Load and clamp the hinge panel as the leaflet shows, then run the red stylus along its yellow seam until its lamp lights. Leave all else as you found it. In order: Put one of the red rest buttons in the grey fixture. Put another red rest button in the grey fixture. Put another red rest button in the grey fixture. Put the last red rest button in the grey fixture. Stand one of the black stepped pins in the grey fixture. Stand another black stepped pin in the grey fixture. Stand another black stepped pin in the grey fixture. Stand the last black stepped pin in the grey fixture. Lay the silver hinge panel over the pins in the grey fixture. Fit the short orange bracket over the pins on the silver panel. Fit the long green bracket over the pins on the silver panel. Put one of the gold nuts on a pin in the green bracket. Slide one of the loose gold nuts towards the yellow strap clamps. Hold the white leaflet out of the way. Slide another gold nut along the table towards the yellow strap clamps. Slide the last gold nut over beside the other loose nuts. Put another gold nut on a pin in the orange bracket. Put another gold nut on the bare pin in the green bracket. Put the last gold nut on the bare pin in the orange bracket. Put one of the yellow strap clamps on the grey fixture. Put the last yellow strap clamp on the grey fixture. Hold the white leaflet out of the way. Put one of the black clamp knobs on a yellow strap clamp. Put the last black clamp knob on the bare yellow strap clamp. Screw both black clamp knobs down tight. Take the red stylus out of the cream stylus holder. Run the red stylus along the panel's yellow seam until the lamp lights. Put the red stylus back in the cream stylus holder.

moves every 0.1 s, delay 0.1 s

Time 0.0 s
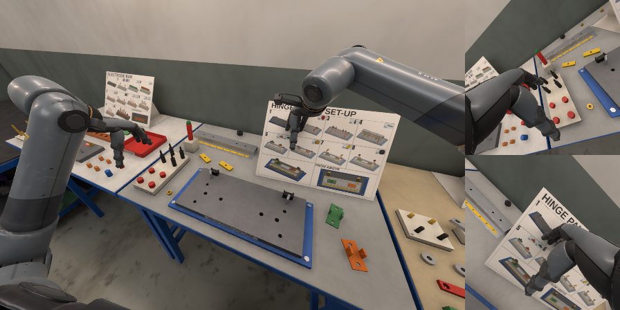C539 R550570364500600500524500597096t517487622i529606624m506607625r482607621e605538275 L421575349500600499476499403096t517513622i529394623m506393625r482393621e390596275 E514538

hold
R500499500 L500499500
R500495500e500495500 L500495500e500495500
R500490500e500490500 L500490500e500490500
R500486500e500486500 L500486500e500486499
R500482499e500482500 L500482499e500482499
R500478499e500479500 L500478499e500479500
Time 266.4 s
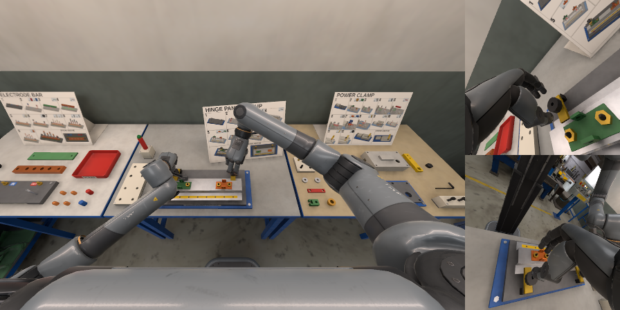C552 R504639342500600499455499411043t517517623i526577625m506577625r487540566e571587301 L430652348477597511510514401044t516484623i526423625m506423625r487460566e395607242 E500552

R485526518501483500500e451486511 L499499499501467492500e530520511
R490518513502488500500e463485507 L499499499500467492500
R496509507502494500500e481490504 L499499499500468493500
R499503502e494497501 L500499499500468493500
L500499499500469493500
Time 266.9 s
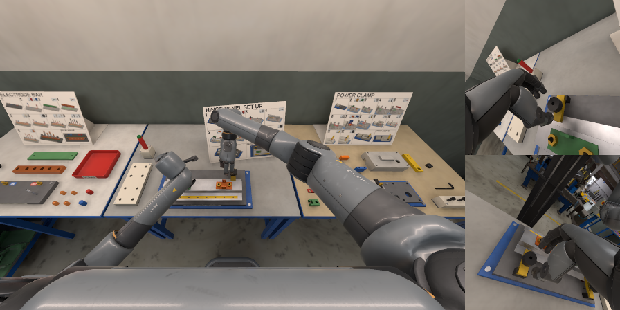C552 R497650350500600500482500402043t517517623i526577625m506577625r487540566e548580307 L429651346489599502567509426044t516484623i526423625m506423625r487460566e412618246 E500552

L500499499500471493500
L500500499500478495500
L499500499500485497500
L499500499
L500499500500498499500
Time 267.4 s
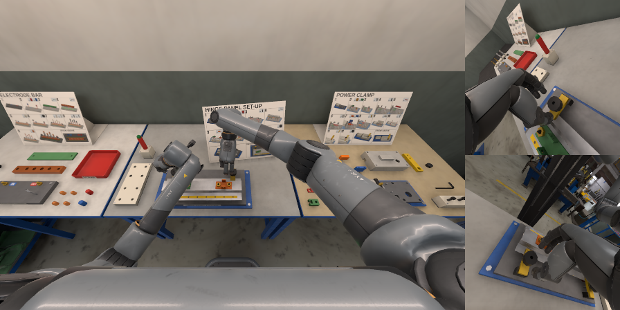C552 R497650350500600500482500402043t517517623i526577625m506577625r487540566e547580307 L429651345499600500593501464044t516484623i526423625m506423625r487460566e425621252 E500552

hold
hold
R505508497 L501505504499500500500
R509516495500499500500 L501510508
R507519496 L502514507
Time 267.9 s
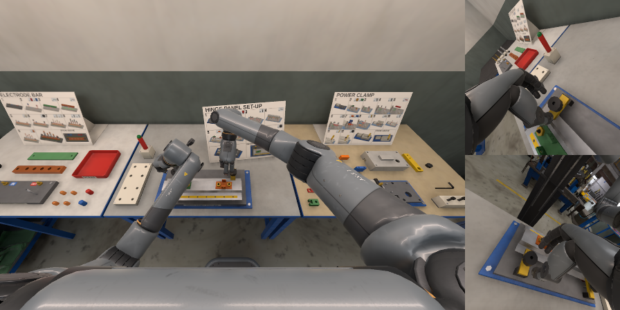C552 R498651350500600500482500402043t517517623i526577625m506577625r487540566e548581307 L429652346500600499594499466044t516484623i526423625m506423625r487460566e426621254 E500552

R502517498 L502515504
R500511499 L500514501
L499511500500500500500
L500507500
L501502500
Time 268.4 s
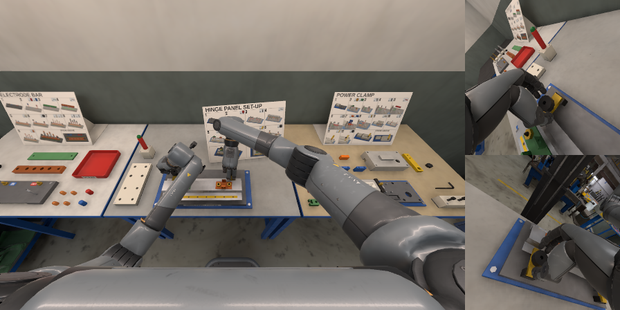C552 R500659349500600500483500401043t517517623i526577625m506577625r487540566e547583305 L430659348500600499594499466044t516484623i526423625m506423625r487460566e427622254 E500552

hold
Rt500502500i500497500m500497500 Lt500497500i500504500m500503500
Rt500505500i500495500m500495500 Lt500495500i499506500m500505500
Rm500495500 Lm500505500
Ri500495500m500495500 Lt500496500i499506500m500505500
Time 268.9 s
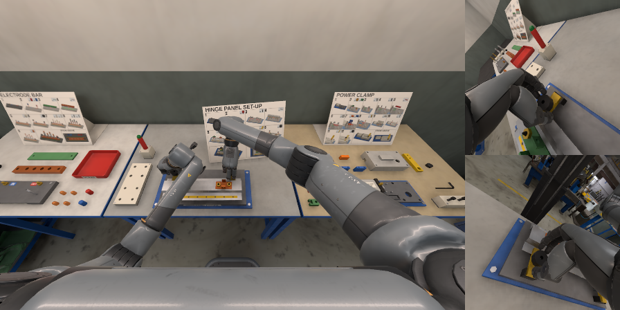C552 R500658349500600500483500402039t517518623i526575625m506574625r487540566e547583305 L430660348500600499594499466039t516481623i526426625m506426625r487460566e427622254 E500552

Rt500503500i500495500m500495500 Lt500496500i499506500m500505500
Rt500498500i500495500m500495500 Li500502500m500505500
Ri500495500m500495500 Lt500501500m500505500
Rt500500501i500499500m500499500 Lt501498500i500505499m500501500
Rt500508499i500497499m500497499r500500499 Lt501491498i499509498m500504498r500500498
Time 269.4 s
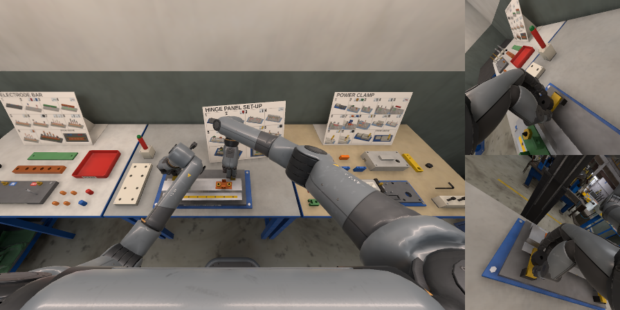C552 R500658349500600500483500401032t517520623i526569625m506567625r487540566e547583305 L430659348500600499594499466031t516478624i526429625m506432625r487460566e427622255 E500552

R500500501t501515497i500494498m500495497r500500497 Lt501485497i499511498m500505498r500500497
Rt501519496i499491498m500492497 Lt501484496i499511497m500507497
Ri499490498m500492497r500500497 Lt501488498i499509498m500505499r500500497
Ri499489497m500491497r500500497 Lr500500497
Rr500500497
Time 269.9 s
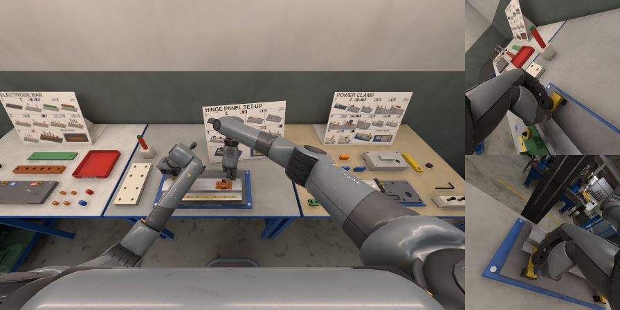C552 R500658349500600500483500402028t517523623i525569625m506567624r487540563e547583305 L430660348500600499594499466028t516477623i526431625m506433624r487460563e427622254 E500552

Rt502517496r500500497 Lm500505498r500500497
R500500500500502500500r500500497 L500500500500502500500
R500500500500511500500 L500500500500511500500t502486497i499510498r500499497e487498494
R500500500500523500500 L500500500500523500500t501488497i499509498m500504498
R500500500500536500500r500501498 L500500500500536500500r500499498
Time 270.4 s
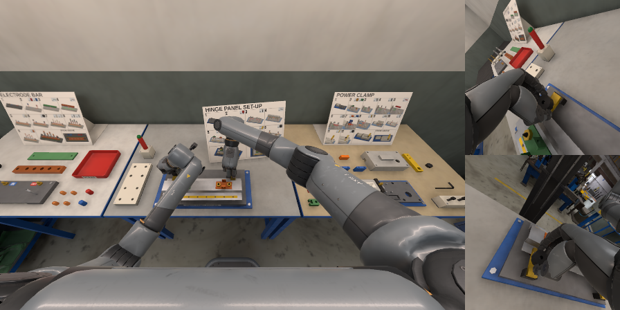C552 R500659349500600500476500403028t517523623i525568624m506566624r487540559e549584305 L430660348500600499591499460028t516477623i526431625m506433624r487460559e425621253 E500552

R501500501500546500500e550516487 L500500500500546500500r500499499
R501500501500550500500 L500500500500550500500t502487497m500505498r500499499
R501500500500551500500r500502499 L500500501500551499500t502485497i499511497m500506498r500499499e451473483
R502500500501552501500 L500500501500551499500t502484496m500507498r500499499
R502501500501551501500 L501500500500551499500t502483496i499512497
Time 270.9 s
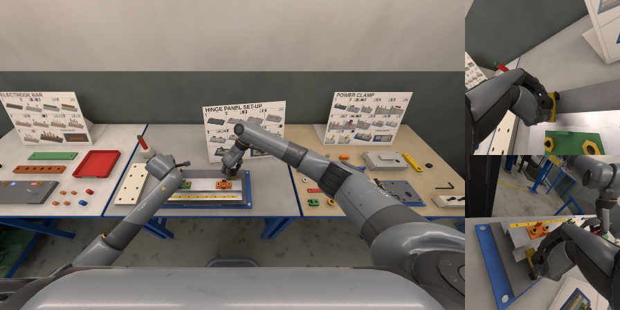C552 R500659349501600500413501451028t516523623i525568624m506566624r487541557e573593297 L429660349499600499533499406028t516477623i526431625m506433624r487458557e403613243 E500552

R502501500500551501500 L501500500500552499500t502482496
R502501499500551500500 L501500500500551499500
R502501499501549500500e510526464 L501500500500548499500
R502501498501546500500 L500500500500545499500
R501501498501545500500 L500500500499545499500e495476533
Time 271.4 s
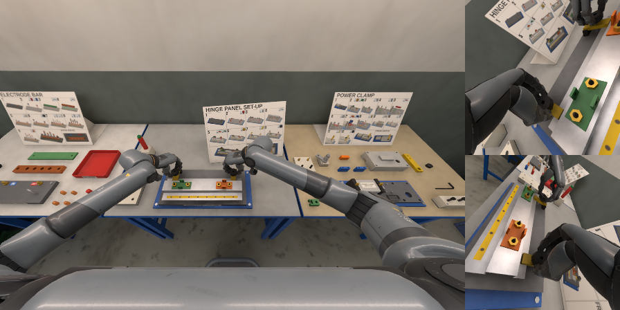C552 R500658349500600500409500541028t516523623i525568624m506566624r486543556e587603279 L430659349499600500444499417028t516477623i525432625m506433624r486457556e382590251 E500552

R501501498500546500500 L501500500499546500500
R501501498500547500500 L501500499500548499500
R501501498500549499500 L501500499499549499500
R500501497500551498500 L502500499499551500500
R500501497500552498500e462507501 L502500499499552500500
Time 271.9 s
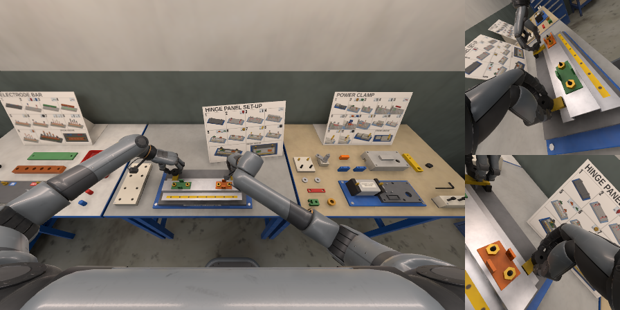C552 R500658349499600500471500596028t516523623i525569624m506567624r486543556e573618263 L431659349500600501401500489028t516477623i525432625m506434624r486457556e385585268 E500552

R500501497500552499500e475494523 L502500499499552500500
R500501498500551499500e475489531 L502500499499551500500
R500500498500546499500e466492522 L502500499500546501500
R499500498499537498500 L501500499500537501500
R499500497499524498500 L501500499499525501500
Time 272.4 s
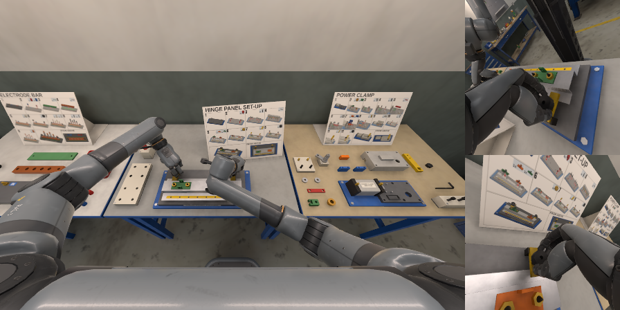C552 R500659349498600501559500581028t516523623i525569624m506567624r486543556e556618270 L431660349502600500431501572028t517477623i525432625m506434624r486457556e399585287 E500552

R499500497500511499500 L501500499499512501500
hold
hold
Rt502513497i499492498m500493498 Lt501486497i499508498m500504499
Rt500504499i500497499m500498499 Lt500495499i500503499m500501499
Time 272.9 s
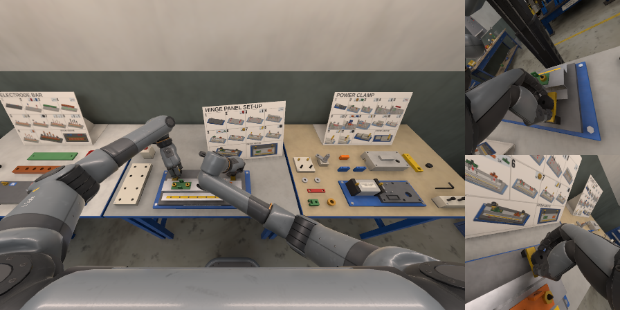C552 R500658348500600502576499565028t517523623i526569624m506567624r486543556e549617271 L431660349501600499449501586028t517477624i525432625m506434624r486457556e403584291 E500552

R500500498499499500500t500499500i500501500m500501500 L501499499t500501500i500499500m500499500
R500499498499497500500t500499500i500501500m500501500 L501498499500498500500t500501500i500499500m500499500
R500496499499488499500t500498500i500501500m500501500 L500495499500488500500t500501500i500498500m500498500
R500493499500476499500t500497500i500502500m500502500 L500492500500476500500t500502500i500498500m500497500
R500494499500463500500t500494500i500505500m500507500r500499502e541500499 L500494500500464500500t500504500i501493500m500493500r500501502
R501498499500454500500i501505500m500508500r500499505e552496500 L500498499500454500500t500506500m500492500r500501505
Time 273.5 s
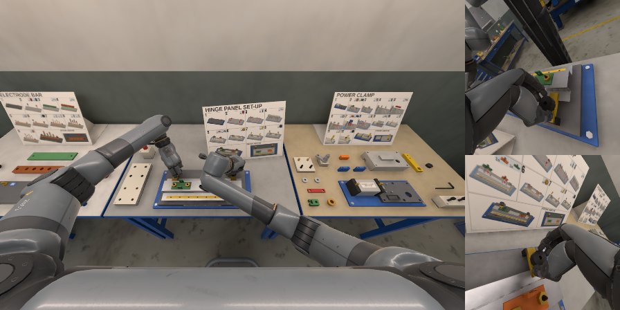C552 R500657348500600501563499578033t517521623i526572625m506569625r486543556e554617270 L431658349501600499435501576033t517480624i526429625m506432624r486457556e400584288 E500552

R501500500500450500500t500497500r500497506 L499499500500449500500t500504500r500503506
R501500500500449500500r500498506 L498499501501449500500t500501500r500502506e470497460
R501500500499448500500r500499505 L498500501501449500500t500499500r500501505
R501500501499449501500r500500504e543471515 L499500500501449500500r500500504
R500499501500451501500 L499500500501451500500t500499500
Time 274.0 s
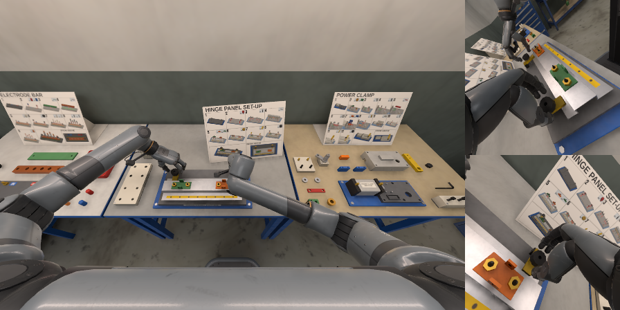C552 R500657348501600500478500597044t517516623i526577625m506577625r487540564e580611272 L431657349499600500400499496045t517484624i526423625m506424624r487460564e386584270 E500552

R501499502500453501500 L499500500501453499500e486497466
R501500502499454501500 L500501500501454499500r500500501e495512465
R501499502499455501500 L500500500501455500500
R500499502499455500500 L501500500501455500500e514535468
R500500503499455500500e487471530 L501500500501454500500
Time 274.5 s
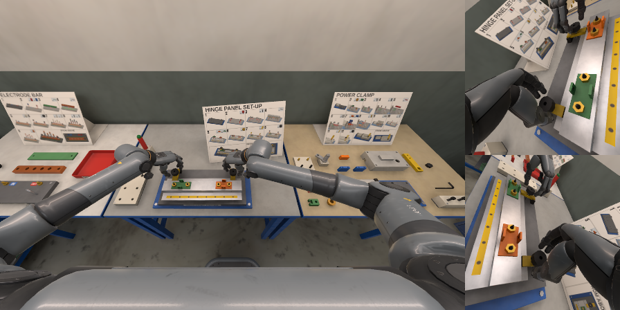C552 R500657348501600501411500545044t517516623i526577625m506577625r487540566e593592286 L430657349499600498439498421044t517484624i526423625m506424624r487460567e380587252 E500552

R500499503499453500500 L499500500501452501500
R499498501499451501500 L499499500501451502500
R498498501499449501500 L499500500501449502500
R498499500499448500500 L500501500501448501500
R498499500499449500500 L500501500500449501500e546528516
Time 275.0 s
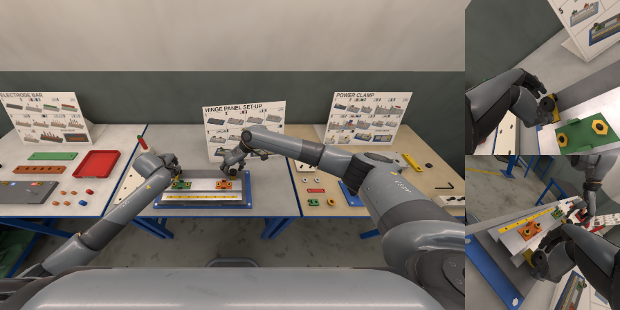C552 R500657349500600501408501461044t517516623i526577625m506577625r487540566e580583300 L429657349500600499523499403044t517484624i526423625m506424624r487460567e398610243 E500552

R498502500499449499500 L500503499500449501500
R498504499499452499500t500505500i500496500m500495500 L500505499500452502500t500495500i499506500m500504501
R498504499499461499500i500495500 L501505499499461502500
R499503499500472499500m500495500 L502503499499473501500t500495500i499506500m500505500e524504519
R500501499500486499500t500504500i500495500m500495500 L501502499499486501500t500495500i499507500m500506500
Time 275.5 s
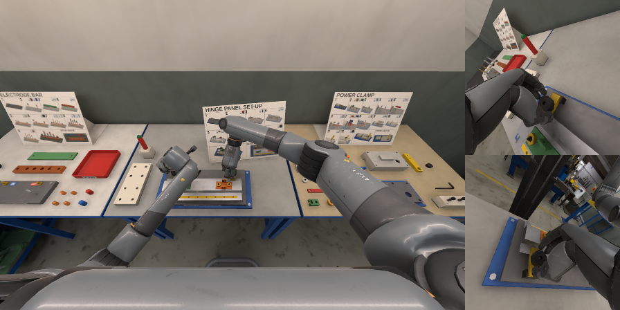C552 R500658349499600500470500405038t517519623i526574625m506574625r487540566e552580307 L430659348501600499589499455037t517481624i526427625m506426625r487460567e422621252 E500552

R501500499500496499500i500495500m500495500 Li499507500m500506500
Rt500504500i500495500m500495500 Lt500501500i500502500m500505500
Rt500499500i500501500m500495500 Lt500501500i500501499m500506500
Rt500501500i500499500m500499500 Lt500495499i499506498m500502499
R500500500500504500500t501509499i500495499m500497499r500500499 L501500500500505500500t501487498i499510498m500504498r500500498
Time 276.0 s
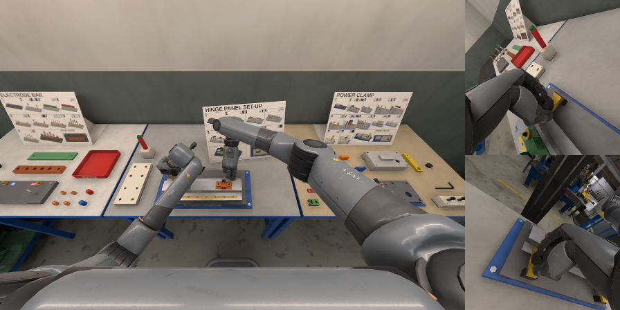C552 R500659349500600500483500402031t517521624i526570625m506568625r487540566e547580307 L429660348500600498594499466031t517480624i526431625m506433625r487460567e424621255 E500552

R500500501500515500500t501515497i499492498m500495497r500500497 L501500500500515500500t501480496i499512498m500507497r500500497
R501500501500528500500m500494497e531502500 L501499500500528500500t501479495i499513497m500508497
R501500500500541500500i499491498m500493498r500500497 L500500500500541500500r500500497
R501500500500549500500t502514497i499490498m500492498r500500497 L500500500500549499500t502480495m500508497r500500497e454483475
R501500500500552501500t502516496i499489498m500491497 L500500500500552499500r500500497
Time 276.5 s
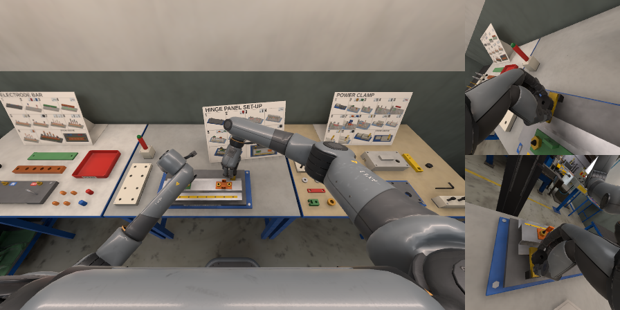C552 R500659349501600500439501421028t516524623i526569625m506567624r487540563e559581306 L429660349499600498568499426028t516477624i525432625m506434625r487460563e415619249 E500552

R502500500501552501500t503519496m500491497r500500497 L500500500501552499500r500500497
R502500500501552500500r500500497e550503478 L501500500501552499500e453463494
R502501500500551500500t503519495 L501500500500551499500r500499497
R502501499500549501500t503518495i499489497r500501498e532513473 L501500500500549499500
R502501499501546501500 L501500500500546499500
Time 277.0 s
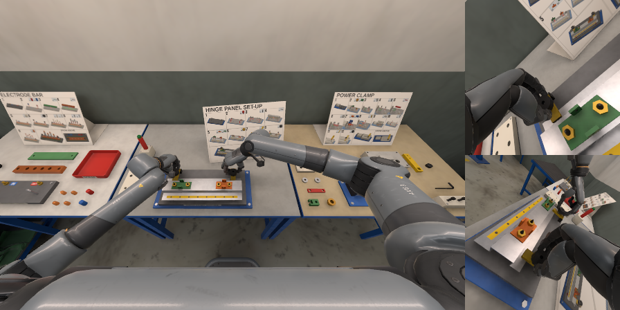C552 R500659349501600500400501503027t516524624i526569625m506567625r487540559e586584297 L430660349499600499479499402028t516477624i525432625m506434625r487459559e390602244 E500552

R502501499501545501500e512531467 L501500500500544499500t503480495r500499499
R501501498501544501500r500501499 L500501500499543500500e488466532
R501501498501544500500 L500501500499543500500
R501501498500545500500 L501500500499544499500t503480495r500499499
R500501498500547500500 L501500500500547499500
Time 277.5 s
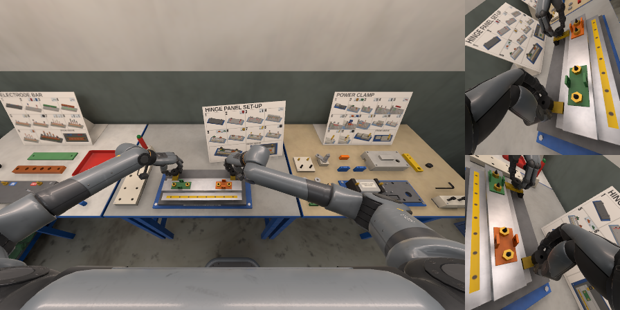C552 R500659349500600500434500575027t516525623i526570625m506567625r487542557e590600280 L430659349499600500414499448028t516477624i525432625m506434624r487458557e380582259 E500552

R500501498500549499500 L501500499500550499500
R500501498500551499500 L501500499499551500500
R500501498500553499500e451520490 L502500499499552500500
R500501498500553499500e449512498 L502500499499553500500
R499501498500552499500e448505505 L502500499499553500500
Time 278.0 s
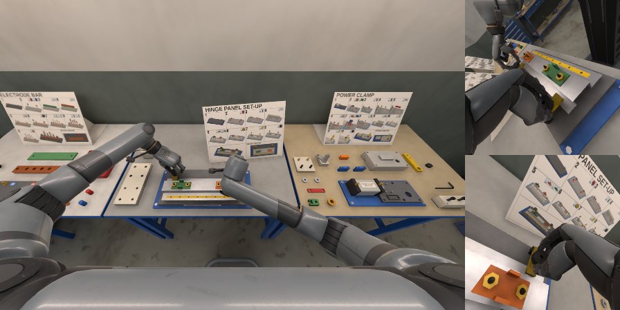C552 R500659349499600500520500598027t516524623i526570625m506567625r487542557e571616269 L431660349501600501407501537028t517477624i525432625m506434624r486457557e390585278 E500552

R499500498500549499500 L501500499499549501500
R499500498500540499500 L501500499499540501500
R499500498500528498500 L501500499500528501500
R499500498500514499500 L501500499500514501500
hold
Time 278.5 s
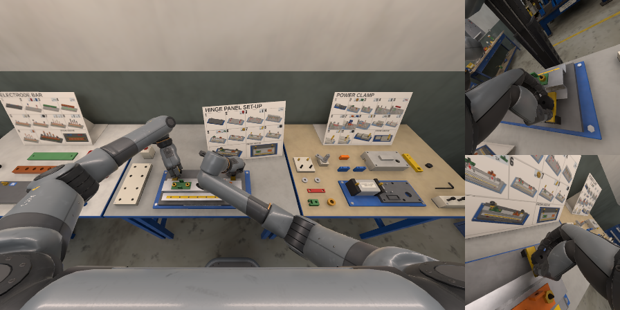C552 R500659348500600501579499562027t516524623i526570625m506567625r487542557e548617271 L431660348502600500454501589028t518478624i525432625m506434624r486457557e403584292 E500552

L501500500
R500500499499500499500
hold
hold
Rt502511498i499493499m500495499r500501500 Lt501488497i499508498m500504498
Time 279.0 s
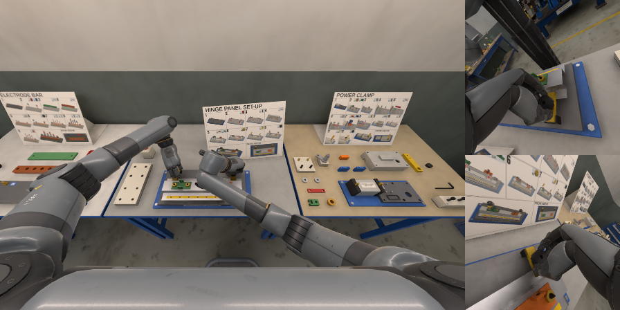C552 R500659348500600501580499561028t517524623i526570625m506567625r486542557e546617271 L431660349501600499455501589028t518478624i525432625m506434624r486457557e404584292 E500552

R499499499t500502500i500499500m500499500r500501500 Lt500498500i500501500m500501500
Rt500499500i500501500m500501500r500499500 Lt500501500i500499500m500499500
R500499499500498500500t500498500i500501500m500501500r500499500 L500499500500499500500t500501500i500498500m500498500
R500496499500488500500t500498500i500501500m500502500 L500495500500489500500t500501500i500498500m500498500
R500493500500476500500t500497500i500502500e529503500 L500493500500476500500t500502500i500498500m500497500
R501493500500463500500t500494500i501506499m500509499r500499503e543501500 L500494499500463500500t500506499i501492499m500492500r500501503
R501497500500453500500t500495500r500499505e552497498 L500497499500453500500t499505500i501492499m500492500r500502506
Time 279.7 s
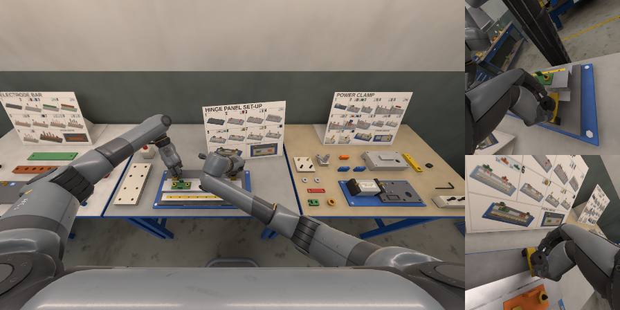C552 R500657348500600501562499578034t517521624i526573625m506570625r487542557e552617271 L431658349501600500435501576034t518481624i526429625m506431624r486457557e401584290 E500552

R501500500500449501500i500503500m500506500r500498506 L499499500500449500500t499502500i501495500r500503507
R501500500500448501500m500501500r500499506 L498500500500448500500i500499500m500497500r500501506e470498462
R501500501500448500500i500499500r500500505 L498500500500448500500r500500504
R501500501500448500500e545473514 L499500500501448499500r500500503
R501500501499450501500 L499500500501450499500r500500502
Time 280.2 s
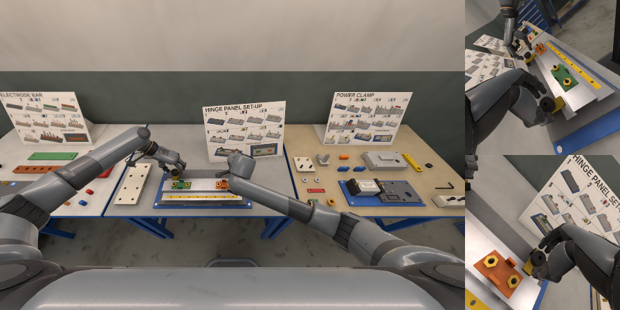C552 R500657349501600501473499596044t517517624i526577625m506577625r487540566e579612272 L431657349499600499400499492044t517484624i526423625m506423624r487460565e386583272 E500552

R502499502499452501500 L499501500501451500500
R501499502499454501500 L501501500501453500500e495513463
R501499502499455501500 L501500500501455500500e506532461
R501499502499455501500 L499500499501455500500
R501499503499455501500 L499499500502455500500
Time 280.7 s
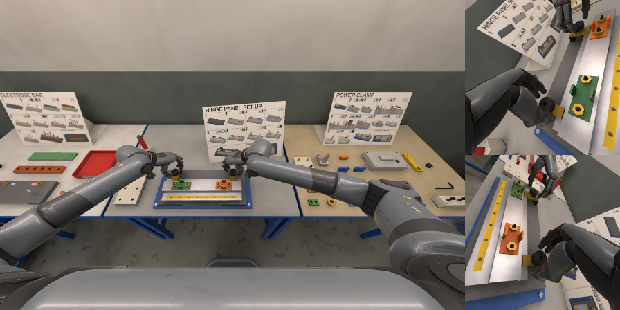C552 R500657348501600501409501541044t517516624i526577625m506577625r487540566e593593286 L430657349500600498443498418044t517484624i526423625m506423624r487460567e381587253 E500552

R500499503499455500500 L500500500502454501500
R498498502499452500500 L500501500501451501500
R498498501499449501500 L499500500500448501500
R497498500499447501500 L499500500500447501500
R498499500499448500500 L500501500500448502500
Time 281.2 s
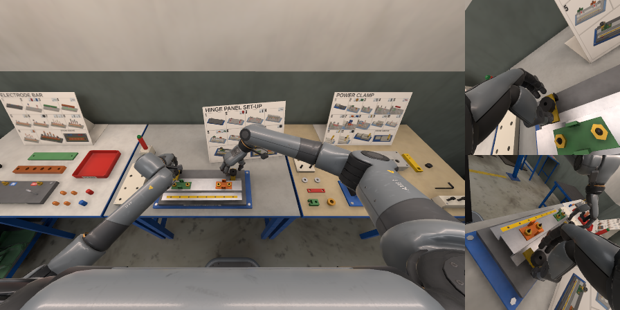C552 R500657349500600501411501455044t517516624i526577625m506577625r487540566e581583300 L429657349501600499528499404044t517484624i526423625m506423624r487460567e398609243 E500552

R498501500499448499500 L500503499500448502500e548524523
R498503500499451499500t500504500i500496500m500496500 L501505499499450501500t500495500i500504500m500504500
R498504500499459499500t500505500i500495500m500495500 L501505499499459501500t500494500i500505500m500505500
R499504499500471499500t500505500m500495500 L501504499499471502500i500505500m500505500
R500501499500485499500t500504500i500495500m500495500 L501502498499485502500t500495500i500505500m500505500
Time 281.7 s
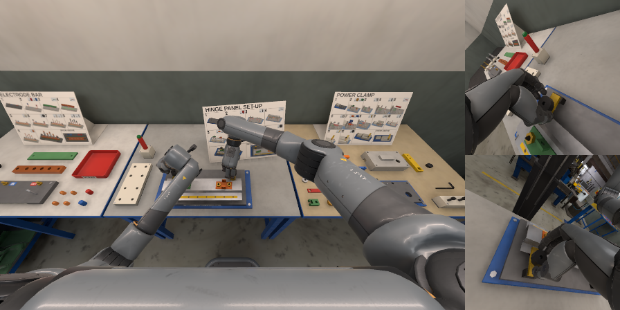C552 R500659349499600500474500403037t517520624i526573625m506573625r487540566e552580307 L430659348501600499591499458037t517480624i526427625m506427624r487460567e422621252 E500552

R501500499500495499500t500504500i500496500m500495500 L501500499500495501500t500500499i500505500m500505500
Rt500504500i500495500m500495500 Lt500501500i500505500m500505500
Rt500499500i500501500m500495500 L500500500i500501500m500505500
Rt501505499i500498499m500498499 Lm500505500
R500500500500503500500t501513497i500494499m500496498r500500497 L501500500500504500500t501494499i500504499m500502499
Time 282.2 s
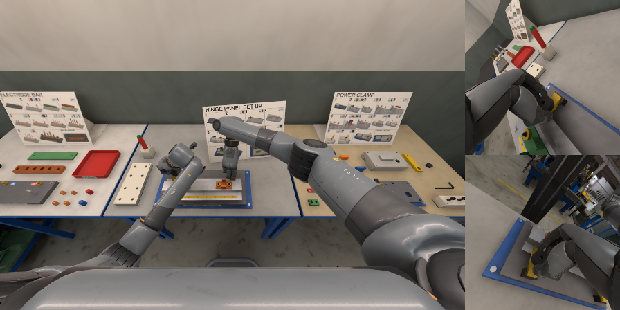C552 R500659349500600501483500402031t517521624i526571625m506568625r487540566e547580307 L430660348500600499594500466032t516480624i526430625m506433625r487460567e426621255 E500552

R500500500500514500500t501516496i499492498m500495497 L501500500500514500500t501487498i499507499m500504498r500500497
R500500500500527500500t501513497i499494499m500495498r500500497e530503500 L501500500500527500500t501488498e474494484
R501500500500539500500t502513497i499493498r500500497 L501500500500540500500t501488497i499507498m500505498r500500497
R501500500500548500500m500495499r500500497 L500500501500548500500r500500497
R501500500500552501500t502515496i499492498m500494498r500500497e559509485 L500500501500551499500t501487497i499508498m500506498r500500497e452478479
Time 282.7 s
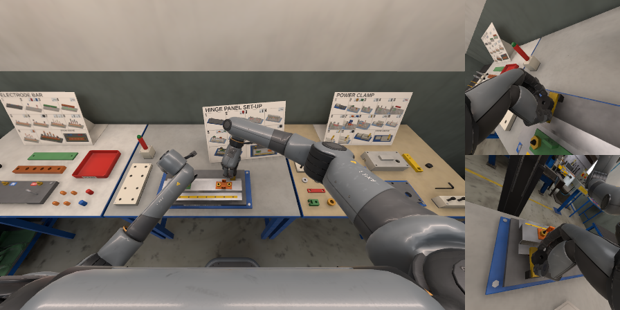C552 R500659349501600501441501419028t516524623i526570624m506567624r487540562e559581306 L429660349499600499569500427029t516478623i525431625m506434624r487460564e416619249 E500552

R502500500500552501500t503517496i499491498m500493498r500500497 L501500500500552499500t502485497i499509498m500506498r500500497
R502500500500552501500t503518496i499490498 L501500500500552499500t502483497m500507498r500500497
R502501500501552500500r500501497 L501500500500551499500t502483496m500507497
R502501499501549500500e533512473 L501500500500548499500r500499497
R502501499500546501500 L502500500500546499500i499510497
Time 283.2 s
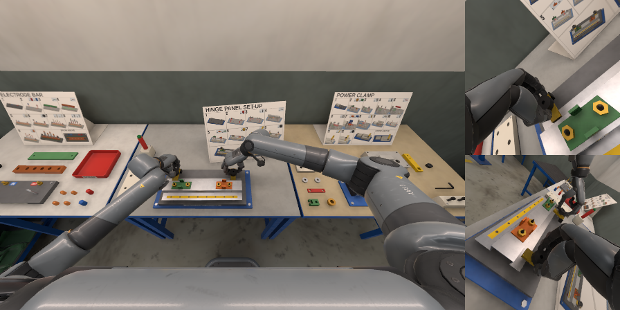C552 R500659349502600500400502502028t516524623i526570624m506567624r487541558e586584297 L430660349499600500480499402028t516477623i525431625m506434624r487460559e391603244 E500552

R501501499501544501500r500501499e513529468 L501500500499544499500
R501501498501544501500 L501500500499543499500r500499499
R501501498501544501500 L500500500499543499500e497479531
R500501498501545500500 L501500500500544499500
R500501498501547499500 L502500499500546499500
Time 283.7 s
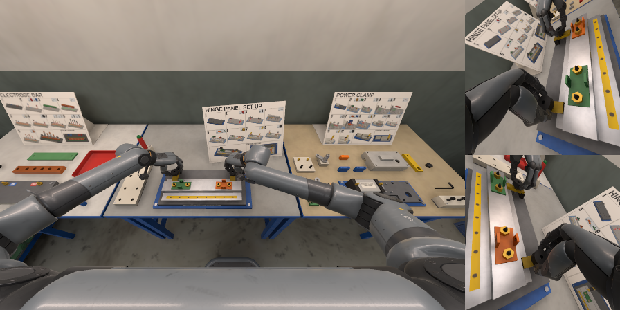C552 R500659349499600500432499574027t516525623i526570625m506568624r487542557e591600280 L430660349499600500415499447028t517477623i525432624m506435623r487458557e380583258 E500552

R500501498500549499500 L502500499499549499500
R500501499500551499500e457528484 L502500499499552500500
R500501499500552499500 L502500499499553500500
R500501498500553499500e450514498 L502500499499552500500
R499501499500553499500 L501500499499552500500
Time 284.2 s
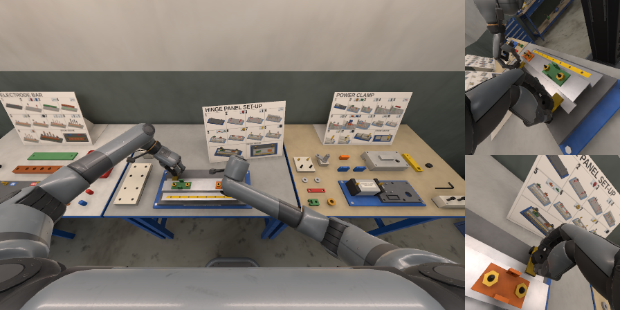C552 R500659349499600500518500598027t516525623i526570625m506567624r487542557e572616269 L431660349501600501407501536028t517478623i525432624m506435623r487458557e390585277 E500552

R499500499500549498500e448501506 L501500499499550501500
R499500499500541498500 L501500499499541501500
R499500499500530499500 L501500499499530501500
R500500499500515499500 L501499499499516501500
R500500499
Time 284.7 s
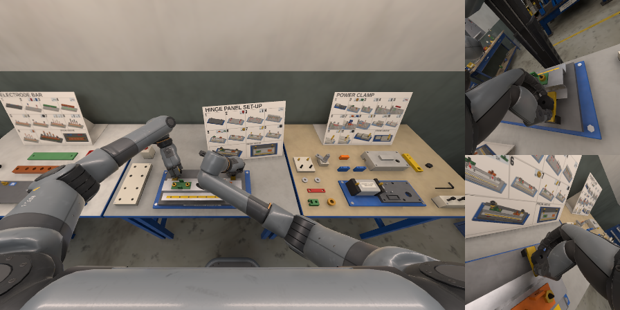C552 R500659348499600501579500562027t516525623i526570625m506567624r487542557e548617271 L431660349502600500454501589028t517477623i525432624m506435623r487458557e403584292 E500552

Rt504516496r500501500 Lt500487497i499508498m500504499r500499499
Rt503512497i499492498m500495498 Lt500489498i499507499m500503500
hold
Rt502511498i499493499m500496499 Lt500489498
Rt501505499i500497499m500498499 Lt500495499i500503499m500501499
Rt499500500i500499500m500501500 L500500500t500499500i500500499m500500499
Rt500499500i500501500 Lt500501500i500499500m500499500
R500499500t500498500i500501500m500502500 L500499500t500501500i500498500m500498500
